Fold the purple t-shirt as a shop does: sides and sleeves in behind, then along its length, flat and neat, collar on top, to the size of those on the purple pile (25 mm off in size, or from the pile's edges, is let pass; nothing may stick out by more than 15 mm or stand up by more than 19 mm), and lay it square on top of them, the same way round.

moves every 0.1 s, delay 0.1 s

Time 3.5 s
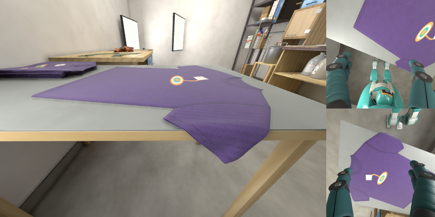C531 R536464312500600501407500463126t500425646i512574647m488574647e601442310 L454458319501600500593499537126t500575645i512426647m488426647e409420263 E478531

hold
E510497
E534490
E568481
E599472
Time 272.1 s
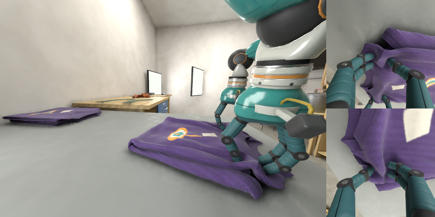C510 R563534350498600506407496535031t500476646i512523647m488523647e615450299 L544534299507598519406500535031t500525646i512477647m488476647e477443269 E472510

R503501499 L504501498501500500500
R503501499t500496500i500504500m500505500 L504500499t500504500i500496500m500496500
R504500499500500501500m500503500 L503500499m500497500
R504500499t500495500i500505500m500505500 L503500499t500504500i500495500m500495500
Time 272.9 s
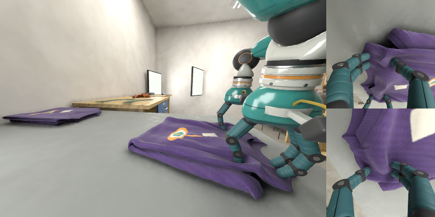C510 R566535349498600506407496535049t500467646i512532647m488533647e616448297 L547534298507598521406499535049t500534646i512467647m488468647e480443268 E472510

R503500499501500500500i500503500m500503500 L503501498t500503500i500497500
R503500499t500495500i500505500m500505500 L503501498t500505500i500495500m500495500
R504501499 L504500499
R503501499t500495500i500505500m500505500 L503500499501500500500t500505500i500495500m500495500
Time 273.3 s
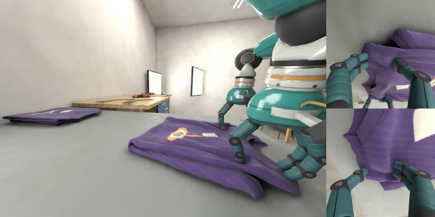C510 R567535349498600507407495535058t500462646i512537647m488537647e617447295 L548535298507598521406499535058t500538646i512463647m488463647e481443267 E472510

R503500499 L503500499
R502500499t500495500i500505500m500504500 L502500499t500504500i500495500m500495500
R502500499m500504500 L502500499t500503500
Rt500496500i500505500m500504500 Lt500504500i500495500m500496500
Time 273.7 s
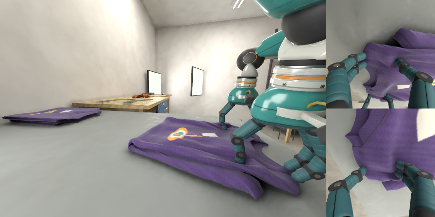C510 R568535348497600507407495535066t500458646i512541647m488541647e617447295 L549535297507597521406499535066t500542646i512459647m488459647e482443267 E472510

Ri500503500 L501500500m500497500
L501500500
Rt500498500 Li500499500
hold
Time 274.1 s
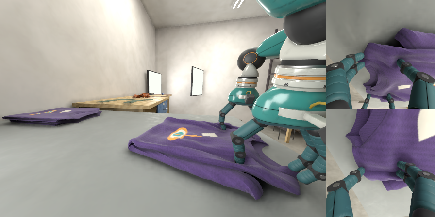C510 R569535348498600507407495535074t500454646i512545647m488544647e617447294 L550535297507597521407499535074t500546646i512455647m488455647e482443267 E472510

hold
Rt500498499
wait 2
R501499500 L500499500
R501497500t500504500i500497500m500497500 L500497500
R501495499t500513499i500491499m500491499 L500496500
R500493499500500501500t500524497i500482498m500482498 L500495500499500501500t500498500i500502500m500501500
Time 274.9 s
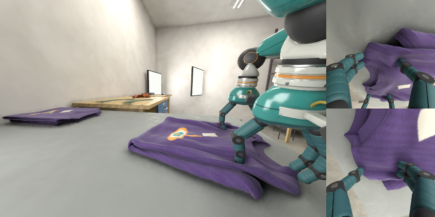C510 R569534348498600507407495535074t500453645i512545647m488544647e617446294 L550534297507597522407499535074t500546646i512455647m488455647e482443267 E472510

R501492499t500535491i500472495m500472495 L500493499t500492499i500506500m500506500
R502492499t500526493 L501492499499500501500t500499500i500501500m500501500
R503493498t500486503i500508501m500509501 L501493499499500500500t500489498i500510499m500510499
R504495498t500479506i500514503m500515503 L502495499498500500500t500499500i500503500m500503500
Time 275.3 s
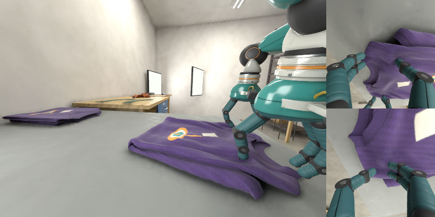C510 R570531348497600507407494535014t500487638i512518643m488518643e618444292 L550531297505598520407498536067t500542646i512458647m488458647e482442266 E472510

R506498497499501499500 L502497498498500501500t500493500i500505500m500505500
R508500496t500496501i500503501m500503501 L503499497498500501500t500500501i500500501m500501500
R510501495499501500500t500501501 L505500496498500501500i500501500
R511501495498501500500t500504501i500496501m500496501 L506500494498501501500t500498500i500502500m500502500
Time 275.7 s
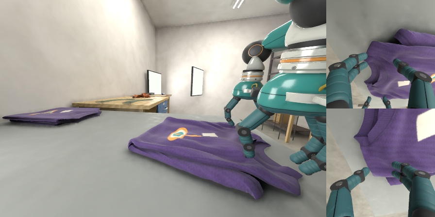C510 R573530346497600506407495536050t500466645i512533646m488533646e619443289 L551530296505598517407498536057t500537646i512462647m488463647e483443266 E472510

R511501495498501500500t500503500i500498500m500498500 L506501493498501501500t500493499i500505500m500505500
R510501495499501500500t500512497i500490498m500490498 L505501495t500498500i500501500m500501500
R509501496499501500500t500502500i500498500m500498500 L504502497498501500500t500490498i500508499m500508499
R507502497499501500500t500509498i500493499m500492499 L503503498t500499500i500503500m500503500
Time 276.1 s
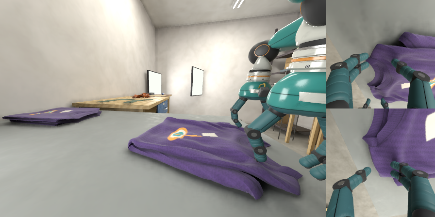C510 R577530344497600504407496538041t500471645i512529646m488529646e619442287 L553530293504599515407498536050t500533645i512465647m488466647e485444266 E472510

R504503498499501500500t500500502i500499501m500499501 L502504498499501501500t500494499i500505499m500505499
R503505499499501499500t500507499i500494499m500494499 L501506499t500502501i500501500m500501500
R502507499499501499500t500518494i500485496m500485496 L500507499
R501509499499501500500t500503500i500498500m500498500 L500508499499500500500t500503501
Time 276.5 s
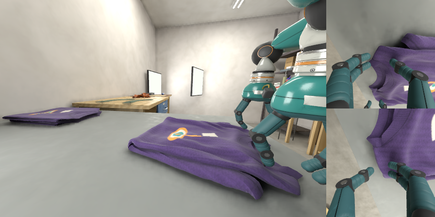C510 R579532343498600503408497539030t500477645i512524646m488524646e619441287 L554532293503599513407498538042t500529645i512470646m488470646e486446266 E472510

R501509500499501500500t500494502i500503501m500503501 L500508499
R501509500i500507503 L500508500499501500500
R500508500m500504501 L501507500
R500506500 L501505500
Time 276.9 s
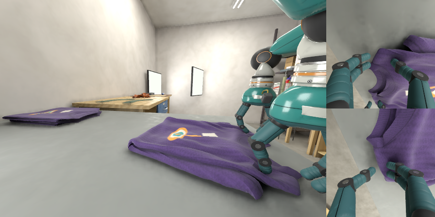C510 R579536343498600501408498540028t500477645i512522646m488522646e619443289 L554536292503599512408498539045t500531646i512469646m488470646e487449266 E472510

R500503500499500500500 L500503500
R500502500
R500501500
hold
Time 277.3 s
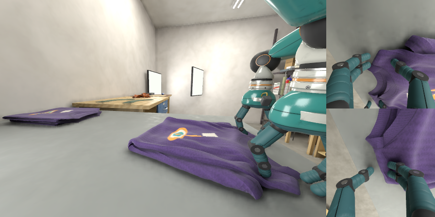C510 R579537343498600501408498540030t500476645i512523647m488523646e619443290 L554537292503599512408498539045t500531646i512469646m488470646e487449266 E472510

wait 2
Rt500502499i500498499m500499500 Lt500498499
Rt500505499i500495499m500497500 L500501500t500493498i500505499m500505499
R500502500t500502500i500498500m500499500 Lt500499499i500500501m500500501
Rt500507499i500494499m500495499 L500502500t500490498i500507499m500507499
Rt500499501i500501501m500500501 Lt500500501i500502501m500501501
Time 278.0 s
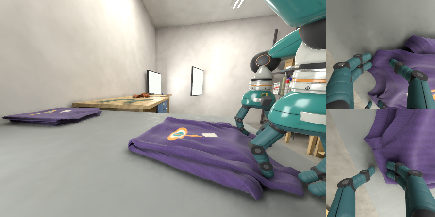C510 R579537343498600501408498540023t500480645i512520646m488521646e619443290 L554537292503599512408498539039t500527644i512471646m488472646e487449266 E472510

Rt500498501 Lt500494499i500506499m500506499
Rt500497501m500501501 Lt500492498i500508498m500508498
Lt500487496i500510497m500511497
R500502500t500501500i500501501 Lt500487496i500510497m500510497
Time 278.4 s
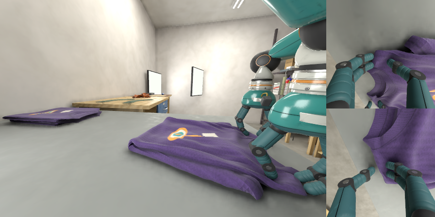C510 R579537343498600501408498540024t500479645i512519646m488520646e619443290 L554537292503599512408498539021t500518643i512480644m488480644e487449266 E472510

Rt500504499i500498500m500498500 Lt500494499i500505500m500505500
Rt500502500i500499500 Lt500502503i500499502m500499502
Rt500504499i500497499m500497500
Rt500501500i500499500 Lm500499501
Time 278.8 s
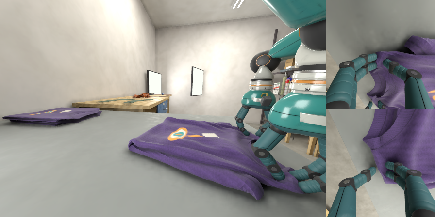C510 R579537343498600501408498540020t500481645i512518646m488519646e619443290 L554537292503599512408498539014t500514643i512483645m488484645e487449266 E472510

Rt500504499i500497500 Li500500501
Rt500500501i500499501m500498501 Lt500500501i500501500m500501500
Rt500504499i500497499m500497499 Lt500499500i500502500m500502500
Rt500500501i500499501m500498501 Lt500498500i500503500m500503500
Rt500503499i500498499m500498499 Lt500495498i500506499m500505499
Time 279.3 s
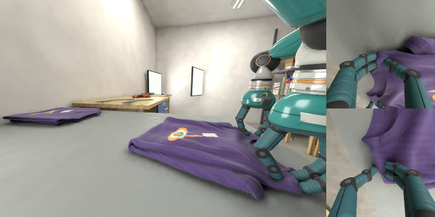C510 R579537343498600501408498540016t500484645i512516646m488516646e619443290 L554537292503599512408498539014t500515644i512483646m488483645e487449266 E472510

Rt500506498i500495499m500495499 Lt500493497i500506498m500506498
Rt500501500i500499500m500499500 Lt500492497i500507498m500507498
Rt500505498i500496499m500496499
Rt500509497i500492498m500493498 Lt500497500
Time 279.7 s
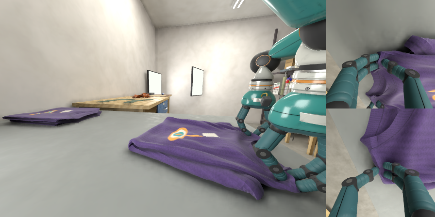C510 R579537343498600501408498540009t500488644i512513646m488513645e619443290 L554537292503599512408498539002t500509642i512489644m488489644e487449266 E472510

Rt500514494i500489496m500489496 Lt500496499i500503499m500504499
Rt500521488i500483492m500483492 Lt500493497i500506498m500506498
Rt500523485i500481490m500479490 Lt500492497m500507498
Ri500481490 Lt500492497i500506498
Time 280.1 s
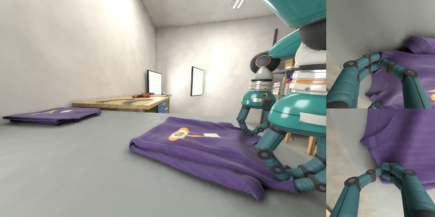C510 R579537343498600501408498540000t500495641i512507644m488508643e619443290 L554537292503599512408498539000t500507642i512492644m488491644e487449266 E472510

hold
Rt500521486i500481490 Lt500492497m500507498
Li500506498
Lt500491496m500508497
Rt500522486m500482491 Li500507498
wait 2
Lm500508497
R500500500i500480490 L500500500
R500498500 L500499500
R500496500 L500496501t500490496
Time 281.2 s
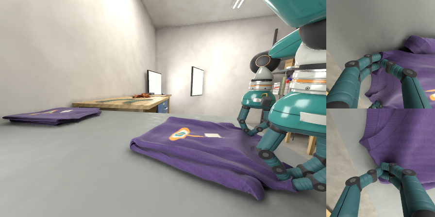C510 R579537343498600500408498540000t500497641i512506644m488505644e619443290 L554537292503599512408498539000t500507643i512493644m488492645e487449266 E472510

R500493501500500499500t500522485m500481490 L500492501m500508497
R499489501 L499489501
R498485501 L498486501500500499500t500490495i500508497m500509496
R498484501t500523485 L497484501
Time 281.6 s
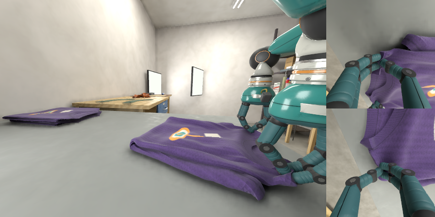C510 R579533343499600500408499540000t500497641i512505644m488505644e619442288 L554533293504599512408499539000t500506643i512493644m488492645e485446266 E472510

R497483502500500499500 L497482502499500499500
R496482503 L497483502499500499500
R495482503499500498500i500480489 L497483502499500498500
R495483503499500497500 L495483503500501498500
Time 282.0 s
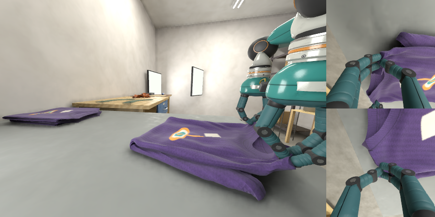C510 R577525344501600500408501540000t500497641i512505644m488505644e619441288 L552525293506599511408501539000t500506643i512493645m488492645e482442267 E472510

R494484503499500497500 L494484503500501498500
R494484503500500497500 L494484503499500498500
R493484503 L494484503499500498500
R492485504500500498500 L493484504499501497500
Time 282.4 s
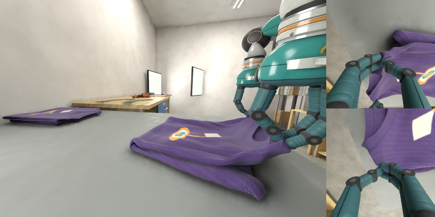C510 R575518345505600500408504540000t500497641i512505644m488505644e618442289 L550518294509599510408504539000t500506643i512493645m488492645e476438267 E472510

R492485504499500497500 L492484504499501497500
R491485505499500497500 L492485504
R491486505500500497500 L492487504499500498500
R492488504 L492488504
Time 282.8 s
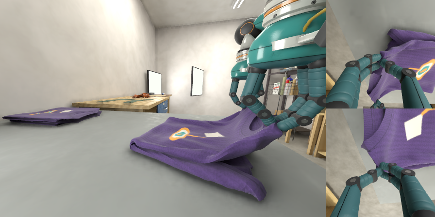C510 R572512347508600499409508540000t500497641i512505644m488505644e617444293 L547512296512599509409507540000t500506643i512493645m488492645e472436268 E472510

R493490503500500498500 L493490504500501498500
R495493502 L495493502
R496496502 L497496501499500499500
R498498501 L499497501
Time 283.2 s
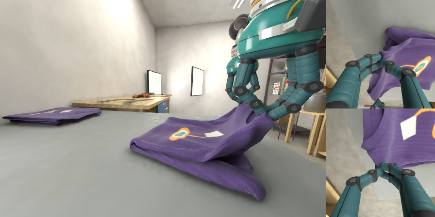C510 R569508348510599499409510540000t500497641i512505644m488505644e616446296 L544508297515598509409510541000t500506643i512493645m488492645e467434268 E472510

hold
L500500500
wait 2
R499499501 L499499500
R498498501500500499500 L498498501
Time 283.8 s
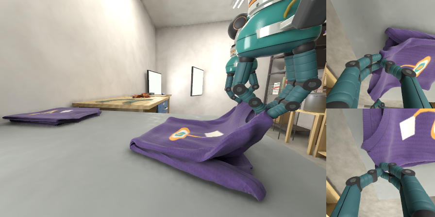C510 R568508348511599499409510540000t500497641i512505644m488505644e615446297 L544508297515599508409510541000t500506643i512493645m488492645e467434268 E472510

R496496502 L496496502
R494494503 L494494502500500499500
R492492504500501499500 L492492503
R490490504 L490491505501501499500
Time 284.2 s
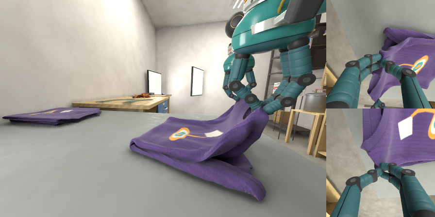C510 R566505349512599499409511541000t500497641i512505644m488505644e614448299 L542505298516598508409511541000t500506643i512493645m488492645e464433268 E472510

R487489505501500499500 L488489505
R486488506501500498500 L486487506500500499500
R485487506 L486487506
R484487507500500499500 L486487507500500499500
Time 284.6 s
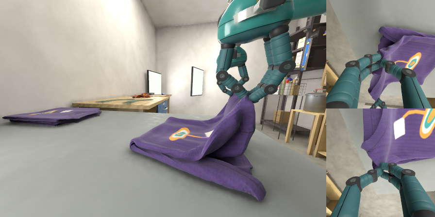C510 R560500352514599500410513541000t500497641i512506644m488505644e610451305 L536500301517598509410512541000t500506643i512493645m488492645e458431268 E472510

R485488507501500499500e487502514 L486487506
R485488507e486501514 L485488506500500499500
R485488507501500499500 L485488506501500499500
R485489506 L485489507
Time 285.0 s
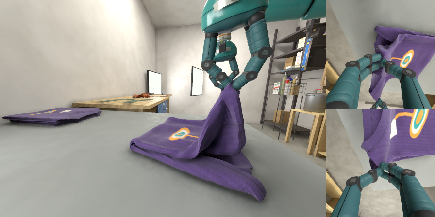C510 R554495355515599501410513541000t500497641i512506644m488505644e604453312 L530495303519598510410513542000t500506643i512493645m488492645e451429268 E472510

R484489507501500499500 L485490507
R484489507 L484490507500500499500
R484490507501500499500 L484489507
R484490507501501499500 L484490507
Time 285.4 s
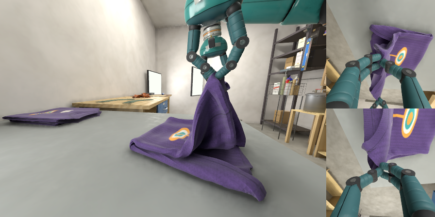C510 R548491357516599502410514541000t500497641i512506644m488505644e599454316 L524491306520597510410514542000t500506643i512493645m488492645e447428267 E472510

R484491507e484495509 L484490507501501500500
R484491507501500500500e485491507 L484491507
R483490507502500500500e486492506 L484491507
R483491507e485491506 L484490507501500500500
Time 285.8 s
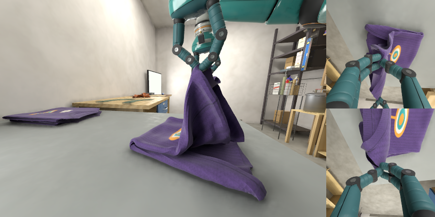C510 R540486361517599503410514542000t500497641i512506644m488505644e591452321 L516486309520597511411514543000t500506643i512493645m488492645e440427266 E472510

R483492507501500500500e485490505 L483491508
R483491508502500500500e484490505 L483491508501500501500
R483492508e483490505 L483493507
R483492508e483489504 L484492508501499500500
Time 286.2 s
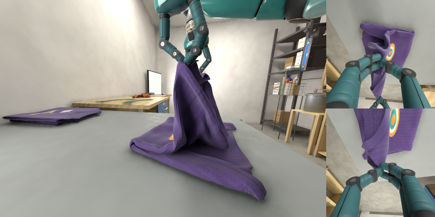C510 R533483364517598505410513542000t500497641i512506644m488505644e583447323 L509483312520597512411513543000t500506643i512493645m488492645e435426265 E472510

R483492507502500501500e485489503 L483492508501499500500
R483493507e485489502 L483493508501500501500
R485493507e486489501 L484493507501500501500
R487495506501499500500m500481490 L486495506501500501500
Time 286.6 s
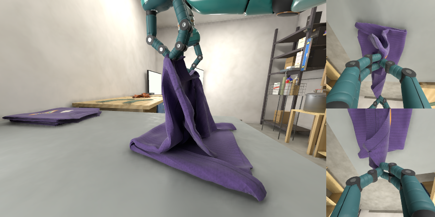C510 R526480367516598506410512543000t500497641i512506644m488505644e577443324 L502480316519597513410512543000t500506643i512493645m488492645e431426263 E472510

R489496505 L489495505
R492497504501500501500e493495500 L492498504
R494497503e495493499 L495498503
R497499502501500500500e497495499 L497498501
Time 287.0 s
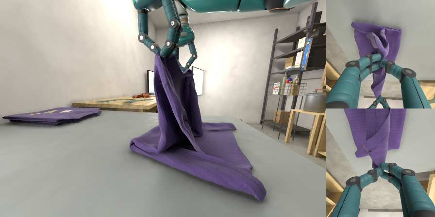C510 R522478369515599508410511542000t500497641i512506644m488505644e574441325 L498478317519597514410511543000t500506643i512493645m488492645e430426263 E472510

R499500501
hold
hold
L500500500
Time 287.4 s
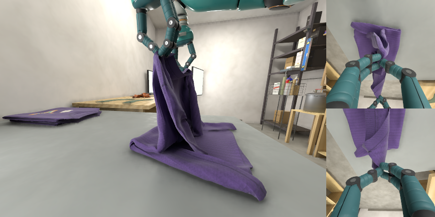C510 R522478369516598508410511542000t500497641i512506644m488505644e573440325 L498478318519597514410511543000t500506643i512493645m488492645e429426263 E472510

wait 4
B501501500
B505505500
R499500500 B510512500
B516518500
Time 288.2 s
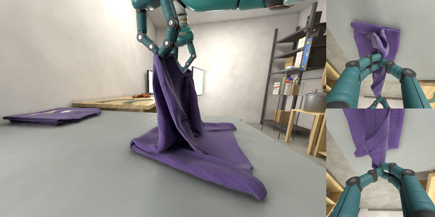C510 R522478369515598508410510542000t500497641i512506644m488505644e571440325 L498478318518597514410511543000t500506643i512493645m488492645e427426263 E472510

B521523500
B525528500
B528531500
B530534500
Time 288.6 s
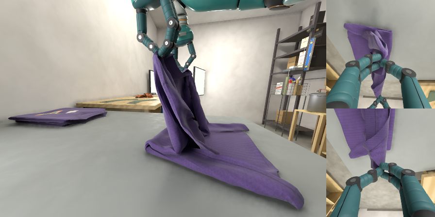C510 R522478369515598508410510542000t500497641i512506644m488505644e570440325 L498478318518597514410511543000t500506643i512493645m488492645e427426263 E472510

B532536500
B532536500
B532535500
B530533500
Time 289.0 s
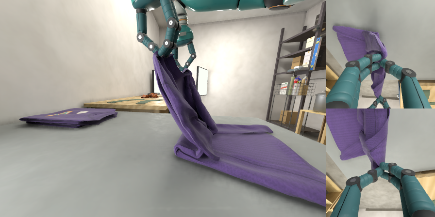C510 R522478369516598508410511542000t500497641i512506644m488505644e570440325 L498478318519597514410511543000t500506643i512493645m488492645e427426263 E472510

B527530500
B523527500
B519522500
B515516500
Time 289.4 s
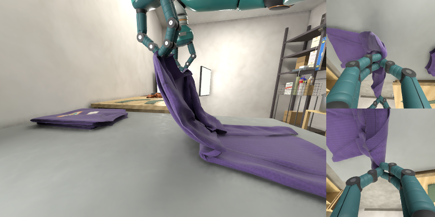C510 R522478369516598508410511542000t500497641i512506644m488505644e573440325 L498478318519597514410511543000t500506643i512493645m488492645e429426263 E472510

B510510501
B504505500
hold
L501499499501500501500
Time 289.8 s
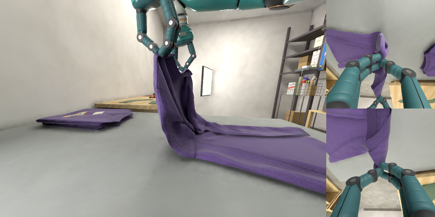C510 R522478369516598508410511542000t500497641i512506644m488505644e573440324 L498478318519597514410511543000t500506643i512493645m488492645e429426262 E472510

hold
hold
hold
hold
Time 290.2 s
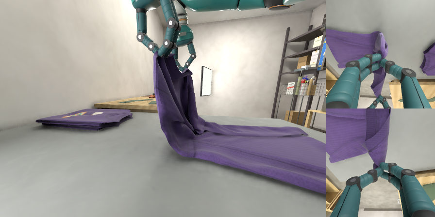C510 R522478369516598508410511542000t500497641i512506644m488505644e573440325 L498478318518597515410510543000t500506643i512493645m488492645e429425262 E472510

hold
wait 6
R499501501 L499501501
R498502501 L498501501
R496503502 L496503502
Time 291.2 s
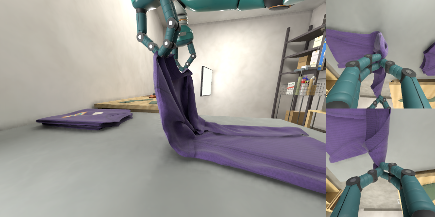C510 R521478369515598508410511542000t500497641i512506644m488505644e572440325 L497478318518597515410510543000t500506643i512493645m488492645e429426263 E472510

R494504503501500501500 L495504504
R492506505 L492506505
R491508506501500501500 L491508506
R489510508502499501500 L489510508499500500500
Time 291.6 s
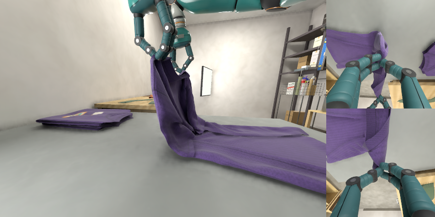C510 R519480370515599509410509542000t500497641i512506644m488505644e571441325 L495480319518597515410510543000t500506643i512493645m488492645e428427263 E472510

R487510509 L487511509
R486511509502500501500 L486512509499500501500
R486513509502500501500 L486512510
R486513509503499501500 L486513510499499501500
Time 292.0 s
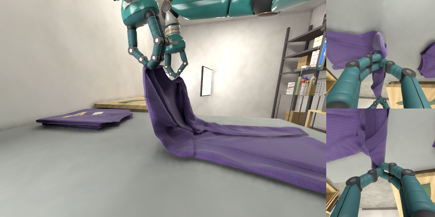C510 R513485375513598512410507542000t500497641i512506644m488505644e566443328 L489485323517598513410510543000t500506643i512493645m488492645e425431264 E472510

R485513510503499502500 L486513510
R485513510 L486513509499500500500
R486513509502500501500 L486513509499500500500
R486513509503499501500 L486514509
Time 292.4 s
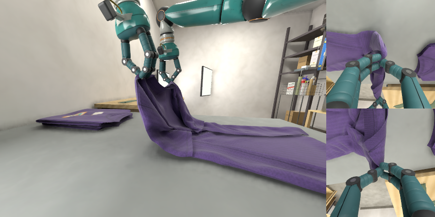C510 R507491379511598515409504541000t500497641i512506644m488505644e560446329 L483491327517598512410510542000t500506643i512493645m488492645e423435266 E472510

R486514509503499502500 L487514509499500501500
R486514509 L487513509
R487514509502500502500 L487514509499499501500
R487514509e488505502 L487514509499499501500
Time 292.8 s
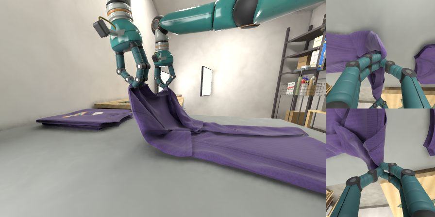C510 R501497383509598518409501541000t500497641i512506644m488505644e556449330 L477496331516598511410510542000t500506643i512493645m488492645e422439267 E472510

R487514509502499501500e488503501 L488514509
R486514509503499502500 L488514508499500500500
R486515508 L487514508498500500500
R487516508502499501500 L487516509498499501500
